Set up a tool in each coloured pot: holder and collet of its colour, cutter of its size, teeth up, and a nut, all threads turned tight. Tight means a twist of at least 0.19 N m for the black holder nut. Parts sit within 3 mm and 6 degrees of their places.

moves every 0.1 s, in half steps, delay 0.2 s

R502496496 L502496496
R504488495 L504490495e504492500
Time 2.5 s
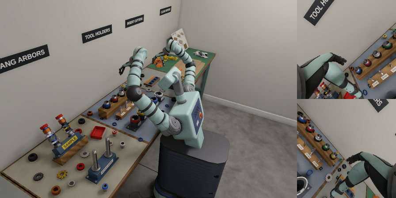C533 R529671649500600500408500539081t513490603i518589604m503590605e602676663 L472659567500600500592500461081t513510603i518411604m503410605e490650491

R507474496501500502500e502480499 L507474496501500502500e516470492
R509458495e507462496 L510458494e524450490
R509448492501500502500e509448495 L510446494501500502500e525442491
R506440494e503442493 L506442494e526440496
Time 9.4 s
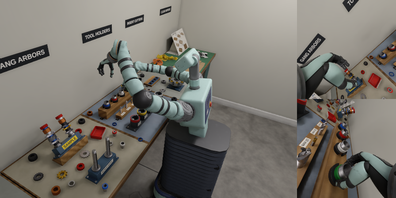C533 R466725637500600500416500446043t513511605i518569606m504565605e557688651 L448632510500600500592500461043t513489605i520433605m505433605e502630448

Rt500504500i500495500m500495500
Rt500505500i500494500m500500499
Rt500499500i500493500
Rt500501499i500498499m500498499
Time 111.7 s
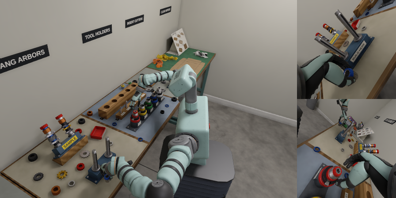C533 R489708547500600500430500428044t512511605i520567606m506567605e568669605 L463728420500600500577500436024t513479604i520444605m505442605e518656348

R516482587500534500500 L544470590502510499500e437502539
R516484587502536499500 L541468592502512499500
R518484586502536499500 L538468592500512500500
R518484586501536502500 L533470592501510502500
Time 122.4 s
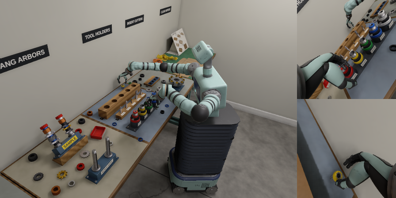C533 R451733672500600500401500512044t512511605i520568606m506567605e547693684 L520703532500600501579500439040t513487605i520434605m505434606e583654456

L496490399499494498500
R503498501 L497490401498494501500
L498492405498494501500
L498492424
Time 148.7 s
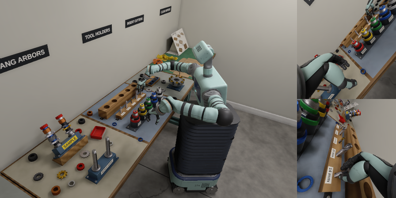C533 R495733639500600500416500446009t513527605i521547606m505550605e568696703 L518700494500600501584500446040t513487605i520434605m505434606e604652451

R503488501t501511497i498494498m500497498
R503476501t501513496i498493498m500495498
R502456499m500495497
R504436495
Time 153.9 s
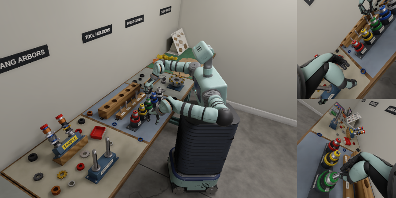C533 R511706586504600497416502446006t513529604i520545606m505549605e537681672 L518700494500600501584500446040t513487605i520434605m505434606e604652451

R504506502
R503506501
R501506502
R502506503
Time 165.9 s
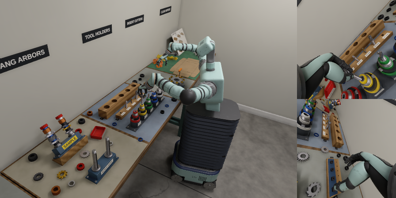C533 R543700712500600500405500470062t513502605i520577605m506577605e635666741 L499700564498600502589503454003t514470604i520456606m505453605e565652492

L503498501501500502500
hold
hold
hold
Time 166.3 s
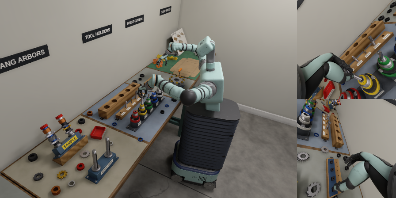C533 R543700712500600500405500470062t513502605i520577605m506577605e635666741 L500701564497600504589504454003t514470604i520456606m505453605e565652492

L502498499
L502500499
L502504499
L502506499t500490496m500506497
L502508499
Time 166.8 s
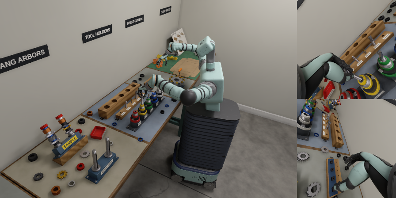C533 R543700712500600500405500470062t513502605i520577605m506577605e635666741 L500701564497600504589504454003t514470604i520456606m505453605e565652492

L503508501
L503508501
L502506499
L502506499
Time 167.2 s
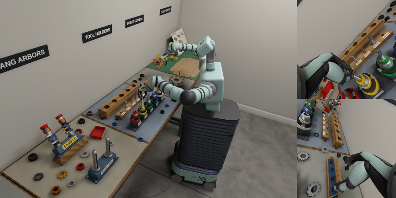C533 R543700712500600500405500470062t513502605i520577605m506577605e635666741 L500704565497600504589504454003t514470604i520456606m505453605e565653492

L503508498
L503508498
L502508499
L502508499
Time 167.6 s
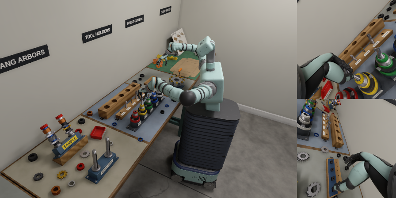C533 R543700712500600500405500470062t513502605i520577605m506577605e635666741 L500706564497600504589504454003t514470604i520456606m505453605e565654492

L502508499
L502508499
L502508499
L503506501
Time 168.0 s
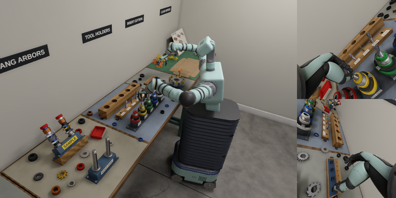C533 R543700712500600500405500470062t513502605i520577605m506577605e635666741 L499709564497600504589504454003t514470604i520456606m505453605e564655492

L503506501
L502506499
hold
Lt499490497i499505498
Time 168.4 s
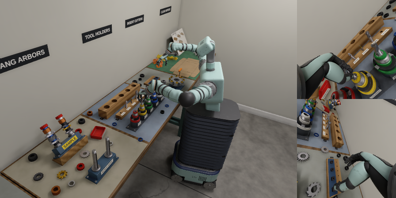C533 R543700712500600500405500470062t513502605i520577605m506577605e635666741 L500711564497600504589504454003t514470604i520456606m505453605e564655492

hold
hold
L502492499t500495499i499502500m500503499
L502486499t501500500i500499500m500501500
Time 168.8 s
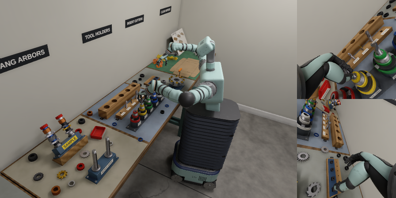C533 R543700712500600500405500470062t513502605i520577605m506577605e635666741 L500711564497600504589504454003t513470604i520457605m505453605e564655492

L502474499t501501500i500498500m500499500
L500462500t500501500i500498500m500498500
L496452505t500502500i500497500m500498500
L487452510t500502500i500497500m500497500
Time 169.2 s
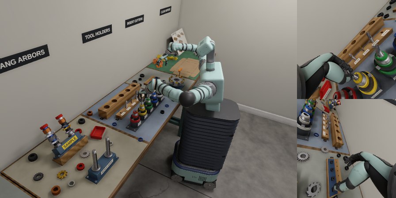C533 R543700712500600500405500470062t513502605i520577605m506577605e635666741 L499707564497600504589504454006t514472605i521455606m505452606e564655492

L465476524499500498500t500508500i500488500m500492500
L444504539t499510500i500486500m500489500e442504550
L431526548497500499500t499507500
L426536551
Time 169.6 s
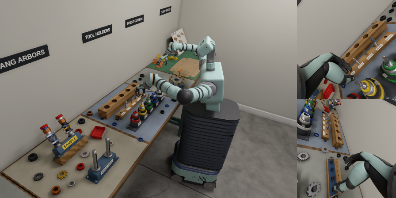C533 R543700712500600500405500470062t513502605i520577605m506577605e635666741 L492702570499600503589503454021t513478605i521446606m505444606e557653498

L424542552498500501500
L427544550498500501500
L437552543498500501500
L450562533498500501500
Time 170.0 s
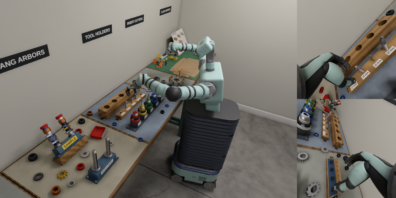C533 R543700712500600500405500470062t513502605i520577605m506577605e635666741 L477710580500600501589501454030t513482605i520440606m505439606e547658509

L473564517
L491562505
L502552499
L503538498500500500500
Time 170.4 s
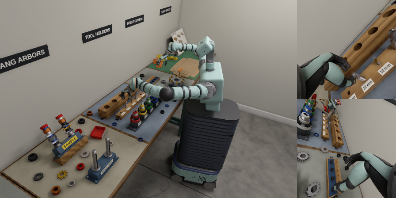C533 R543700712500600500405500470062t513502605i520577605m506577605e635666741 L468725586500600500589500454030t513482605i520440606m505439606e538668521

L502518499
L502504499
hold
hold
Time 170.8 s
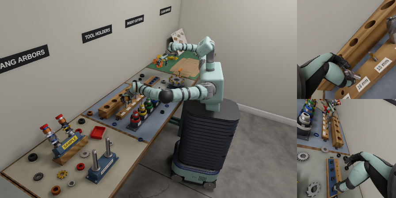C533 R543700712500600500405500470062t513502605i520577605m506577605e635666741 L468730586500600500589500454030t513482605i520440606m505439606e538671522

hold
Lt500494500i500507500m500506500
hold
Lt500494500i499507500m500506500
Lt500495500i499507500m500506500
Lt500496500i500507500m500506500
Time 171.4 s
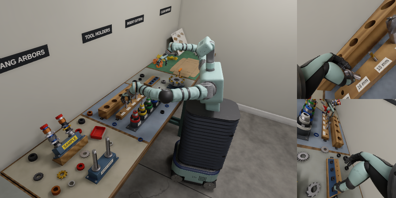C533 R543700712500600500405500470062t513502605i520577605m506577605e635666741 L468730586500600500589500454019t513477605i520446606m505445606e538671522

Lt500495500i500507500m500506500
Lt500499499i500506499m500506499
Li500502499m500506499
Lt501495499i499504499m500502499
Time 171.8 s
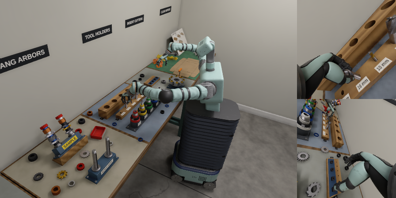C533 R543700712500600500405500470062t513502605i520577605m506577605e635666741 L468730586500600500589500454011t512474605i521452606m505451606e538671522

Lt501489497i499505498m500502498
Lt501486497i499506498m500503498
Lt501489497m500503498
hold
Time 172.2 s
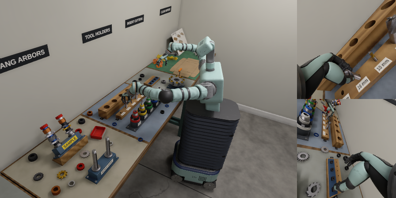C533 R543700712500600500405500470062t513502605i520577605m506577605e635666741 L468730586500600500589500454009t512474605i521453606m505452605e538671522

Lm500504498
L502490499
L502478499i498506498e500486504
L504458500t502490497m499505498
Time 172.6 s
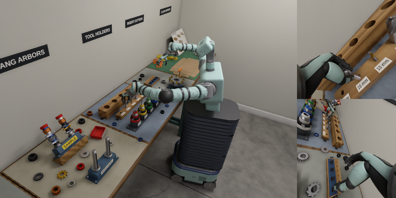C533 R543700712500600500405500470062t513502605i520577605m506577605e635666741 L468730586500600500589500454009t512473605i521453606m506451605e538671522

L509436499500502500500t502489497
L523426507500506500500t502488497i498507498
L548428517500512500500t502487496i498508497
L570438525500514500500
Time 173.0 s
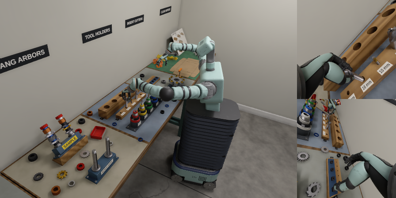C533 R543700712500600500405500470062t513502605i520577605m506577605e635666741 L470718587500600500588500452009t512473605i521452606m505451605e539664520

L583448531500514500500m500506497
L589454534500514500500
L590456536501516497500
L590456536501516497500
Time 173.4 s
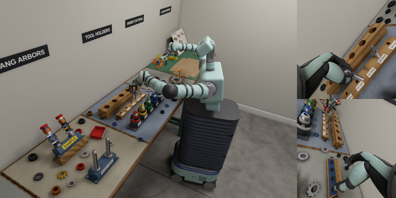C533 R543700712500600500405500470062t513502605i520577605m506577605e635666741 L486707594499600500582501443008t512473605i521453606m505451605e543657515

Re496504500 L592454535500516500500e510466501
L592456535500514500500e509466504
L593456537501514497500e507468507
L585466532501514497500
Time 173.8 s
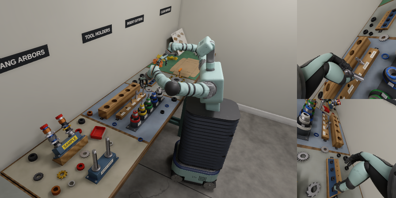C533 R543700712500600500405500470062t513502605i520577605m506577605e635666741 L503699600499600500576501435008t512473605i521453606m505452605e545651514

L571484527499512498500
L552500520499510498500
L530512510502508499500
L513512502
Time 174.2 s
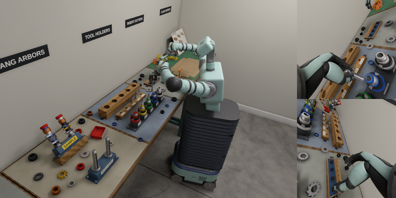C533 R543700712500600500405500470062t513502605i520577605m506577605e635666741 L521694608500600499569500428008t512473605i521453606m505452605e546645517

L504504500
hold
hold
hold
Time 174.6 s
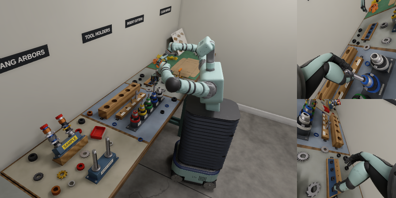C533 R543700712500600500405500470062t513502605i520577605m506577605e635666741 L523696608500600500568500427008t512473605i521453606m505452605e546646517

hold
hold
L502498496
L501498494
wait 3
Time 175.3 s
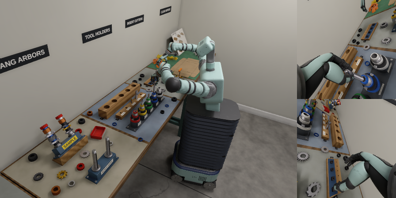C533 R543700712500600500405500470062t513502605i520577605m506577605e635666741 L523696608500600500568500427008t512473605i521453606m505452605e546647516

L500504500
L501512502
L503508501
hold
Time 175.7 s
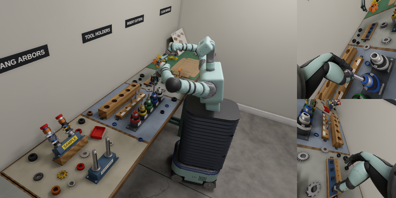C533 R543700712500600500405500470062t513502605i520577605m506577605e635666741 L522697608500600500568500427008t512473605i521453606m505452605e545647516

hold
Lt503487496m500505498
hold
hold
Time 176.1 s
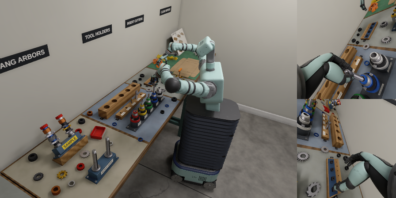C533 R543700712500600500405500470062t513502605i520577605m506577605e635666741 L522699609500600500568500427008t512473605i521453606m505452605e545648517

L502498499
L502500499
L502502499
L503506498
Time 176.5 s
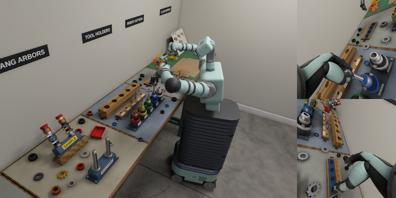C533 R543700712500600500405500470062t513502605i520577605m506577605e635666741 L522699609500600500568500427008t513473605i521453606m506451605e545648517

L503508498
L502508499
L502508499
L503506498
